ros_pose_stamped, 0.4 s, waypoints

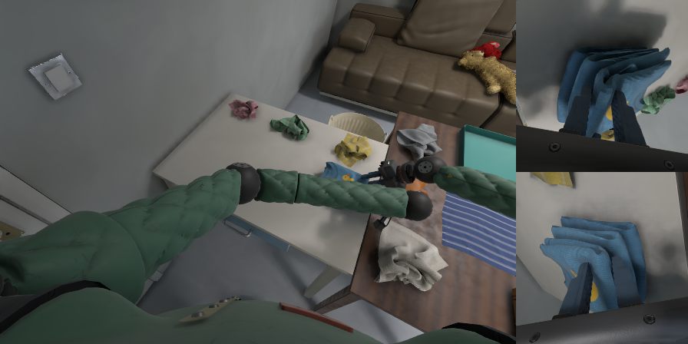R 671 -369 829, 25 63 -74, -42 -62 -67, 24. L 596 -324 829, 54 42 -73, 32 70 64, 24. Base. Head 6 53. Camera 136 -2 1562, 59 6 -81, 10 -100 -1
right_pose: {position: {x: 0.6707, y: -0.3692, z: 0.8293}, orientation: {x: -0.898, y: 0.249, z: -0.038, w: 0.360}}
right_gripper: {position: 0.0245}
left_pose: {position: {x: 0.5964, y: -0.3238, z: 0.8290}, orientation: {x: 0.250, y: 0.896, z: 0.296, w: 0.219}}
left_gripper: {position: 0.0243}
base: {forward: 0.0000, left: 0.0000, turn_left: 0.000}
head: {pan: 0.098, tilt: 0.929}

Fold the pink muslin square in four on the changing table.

right_pose: {position: {x: 0.6695, y: -0.3712, z: 0.8291}, orientation: {x: -0.898, y: 0.249, z: -0.038, w: 0.360}}
left_pose: {position: {x: 0.5957, y: -0.3254, z: 0.8288}, orientation: {x: 0.249, y: 0.896, z: 0.296, w: 0.218}}
